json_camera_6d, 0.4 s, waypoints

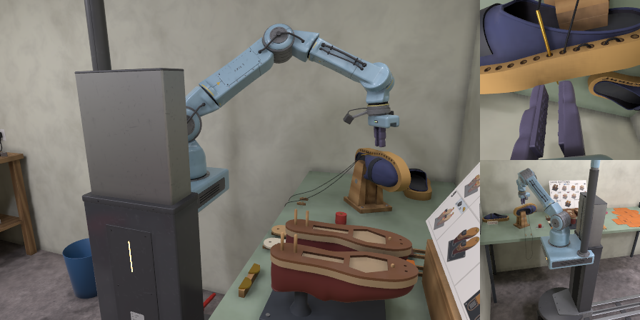R 438 -56 1012, 12 97 20, -14 -18 97, 12. Base. Camera 1222, -2 -97 -24
{"arm": {"position": [0.438, -0.056, 1.012], "rotation": [-0.984, 0.140, -0.112, -0.137, -0.183, 0.974], "gripper": 0.012}, "base": [0.000, 0.000, 0.000]}

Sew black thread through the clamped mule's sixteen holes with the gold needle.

{"arm": {"position": [0.456, -0.035, 1.019], "rotation": [-0.984, 0.141, -0.106, -0.137, -0.230, 0.964], "gripper": 0.012}, "base": [0.000, 0.000, 0.000]}
